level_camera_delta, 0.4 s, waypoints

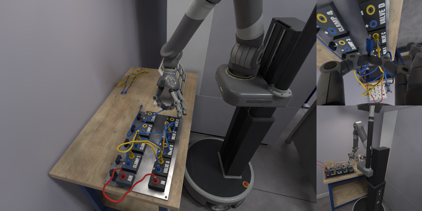R 24 578 645, -11 90 -41, 86 -12 -50, 0, tips 0 -12 160, 30 95 176, 0 8 161, -30 94 176. Base. Camera 747, -1 65 76, 100 2 0

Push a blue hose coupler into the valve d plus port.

R515513492464504514500t500519486m500472479r500500501 B500500500
